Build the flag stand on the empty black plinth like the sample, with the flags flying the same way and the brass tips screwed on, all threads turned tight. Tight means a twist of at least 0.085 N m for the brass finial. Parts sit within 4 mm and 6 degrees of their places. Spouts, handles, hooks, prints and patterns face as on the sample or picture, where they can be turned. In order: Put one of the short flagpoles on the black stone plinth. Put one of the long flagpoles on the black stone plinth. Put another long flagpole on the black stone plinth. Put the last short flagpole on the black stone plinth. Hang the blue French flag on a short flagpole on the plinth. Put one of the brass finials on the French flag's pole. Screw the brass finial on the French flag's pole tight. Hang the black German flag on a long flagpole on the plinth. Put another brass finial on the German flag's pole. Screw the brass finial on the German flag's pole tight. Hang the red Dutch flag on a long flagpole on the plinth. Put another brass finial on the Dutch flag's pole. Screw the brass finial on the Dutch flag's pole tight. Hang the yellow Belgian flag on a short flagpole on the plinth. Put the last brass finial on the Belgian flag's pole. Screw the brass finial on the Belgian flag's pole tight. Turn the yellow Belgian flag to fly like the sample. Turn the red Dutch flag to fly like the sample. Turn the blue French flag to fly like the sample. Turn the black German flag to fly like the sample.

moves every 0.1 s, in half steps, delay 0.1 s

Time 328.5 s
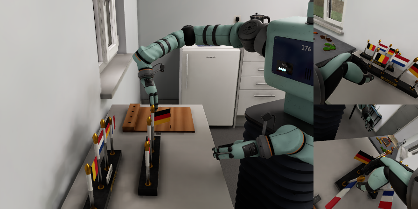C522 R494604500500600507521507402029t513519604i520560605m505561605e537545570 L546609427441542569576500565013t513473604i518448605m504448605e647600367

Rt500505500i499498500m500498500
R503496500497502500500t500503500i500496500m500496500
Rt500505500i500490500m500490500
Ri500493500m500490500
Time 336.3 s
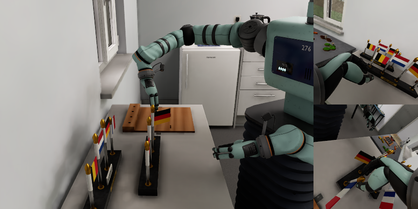C522 R494605499501599512522512403030t513518604i520560605m505561605e535544568 L546609427441542569576500565013t513473604i518448605m504448605e647600367

R503496503493500501500t500506499m500499500
R501496507487500500500t500502500m500499500
R499494508484500500500t500503500m500499500
R501494507484500500500t500506499i499498500m500497499
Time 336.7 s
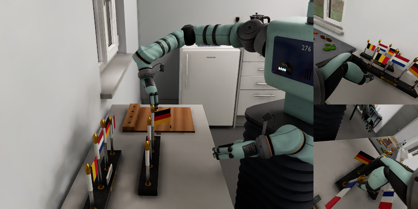C522 R494604500500600506522506403025t513521604i520559605m505559605e536544569 L546609427441542569576500565013t513473604i518448605m504448605e647600367

R503496503490502501500t500503500i500496500m500496500
Rt500503501i500491501m500491501
Rt500501501i500496501m500497501
Rt500503500i500495500m500495500
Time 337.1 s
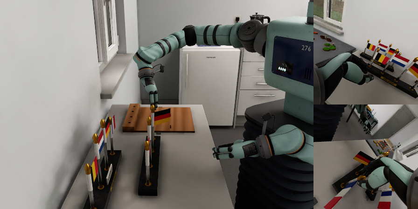C522 R494604501500600500521500402016t513525604i520553606m505553606e538545572 L546609427441542569576500565013t513473604i518448605m504448605e647600367

Rt500501500m500499500
Rt500505499i500495499m500497499
R503498500500498500500t501510497i499494498m500495498
Rt501514495i499493497m500494497
R503496497503500500500i499494498
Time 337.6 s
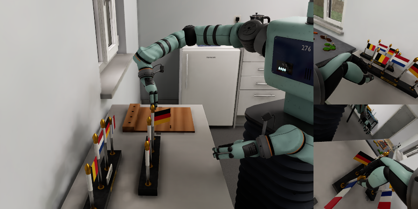C522 R494604501500600500522500402010t513527604i520550605m505551605e538545571 L546609427441542569576500565013t513473604i518448605m504448605e647600367

R502494493508500501500i499493498m500494498
R502494493511500501500t501512496
R504496492513500500500
R503496495513500500500
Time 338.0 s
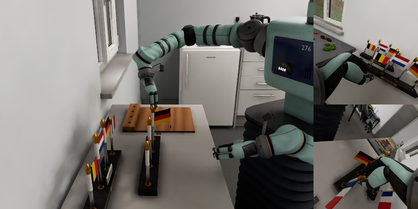C522 R494604500500600505522505403009t513528604i521549605m505550605e537545570 L546609427441543569576500565013t513473604i518448605m504448605e647600367

R503496497510500499500t501508498i498495499m500496499
hold
hold
Rt501510497i499496498
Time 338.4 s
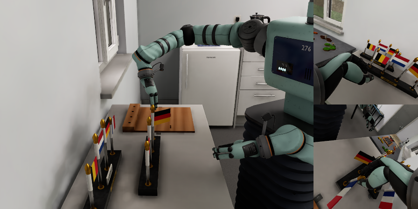C522 R494604500501599511522511403010t513527604i520549606m506550605e535544568 L546609427441542569576500565013t513473604i518448605m504448605e647600367

hold
Rt501509498i500497499m500498499
hold
R502496499501502502500t501510497i499496499m500497499
R502496499501504502500t501509497
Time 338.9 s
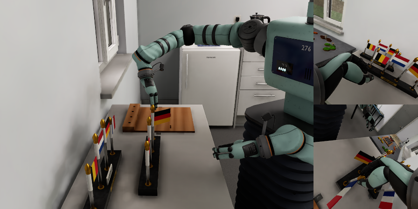C522 R494604500501599511522511403010t513527605i520550606m506550605e535544568 L546609427441542569576500565013t513473604i518448605m504448605e648600367

R502496499500506500500t501508497
Rt501507498
R503498500t500504499i500498499m500498499
Rt500501500i501500500m500501500
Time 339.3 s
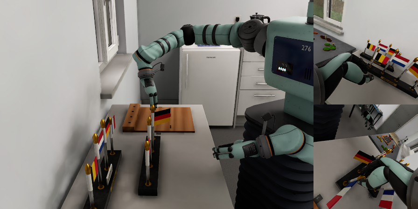C522 R494604499501599511519511402010t513527604i520550606m506550605e535544568 L546609427441542569576500565013t513473604i518448605m504448605e647600367

Rt500499500i500501500
Rt500499500i500502500m500502500
Rt500498500i499503500m500503500
Rt500498500i500504500m500504500
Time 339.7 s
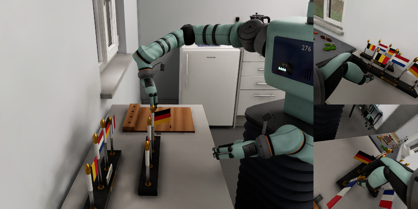C522 R494604500501599512519511402014t513525605i520551606m506551605e535544568 L546609427441542569576500565013t513473604i518448605m504448605e647600367

Rt500493500i500509500m500509500
Ri500508500m500508500
hold
hold
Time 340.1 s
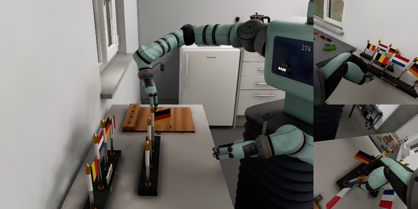C522 R494604500501599512519511402028t513519605i520560606m506560605e535544568 L546609427441542569576500565013t513473604i518448605m504448605e647600367

hold
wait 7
R507500499
R512504498
R509502495
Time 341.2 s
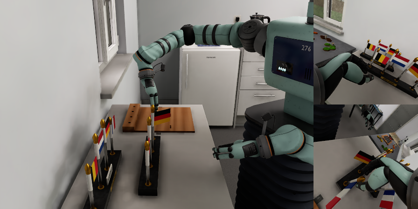C522 R494605500501599512519511402030t513518605i520561606m506561605e536544569 L546609427441542569576500565013t513473604i518448605m504448605e647600367

R505498493
R502498493
R502498493
R502496493
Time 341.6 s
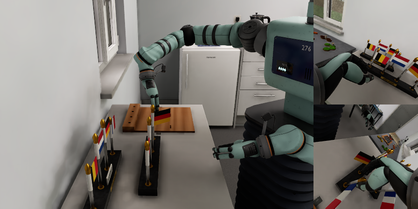C522 R495605498501599512519511402030t513518605i520561606m506561605e535545568 L546609427441542569576500565013t513473604i518448605m504448605e647600367

R502496493
R503496495
R503496495
hold
